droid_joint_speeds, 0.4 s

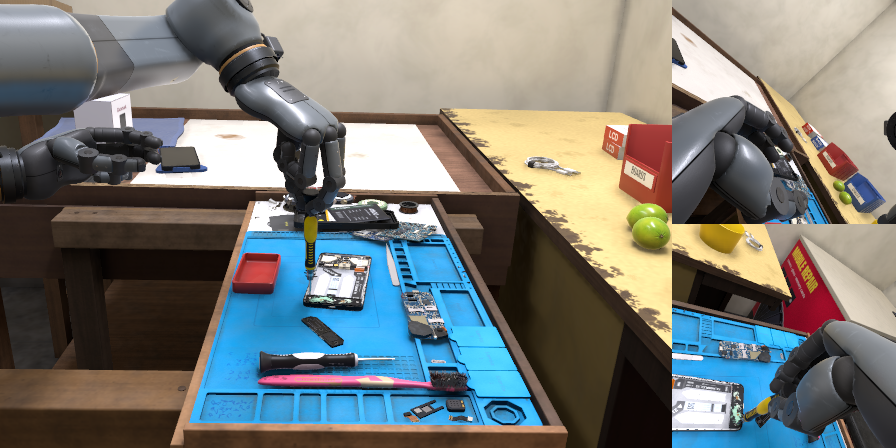R joints 77 37 -72 80 47 -103 112, 696 -141 132, 5 -4 -100, 54 -84 6, 4, tips 17 35 123, 24 55 125, 6 56 124, -14 43 56. L joints 122 13 -128 115 -143 99 60, 540 25 150, 89 -45 -6, -46 -89 -5, 42, tips 17 -17 124, 26 -76 124, 6 -75 124, -13 -41 66. Torso joints 496. Camera 451 -746 353, 39 85 -36, 91 -40 3

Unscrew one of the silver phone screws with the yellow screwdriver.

[-0.01, -0.01, -0.01, -0.01, -0.01, 0.01, 0.01, 1.00, 0.000, 0.000, 0.000, 0.000, 0.000, 0.000, 0.000, 0.000, 0.000, 0.000, 0.000, 0.000, 0.00, 0.00, 0.00, 0.00, 0.00, 0.00, 0.00, 0.56, 0.000, 0.000, 0.000, 0.000, 0.000, 0.000, 0.000, 0.000, 0.000, 0.000, 0.000, 0.000, 0.000]
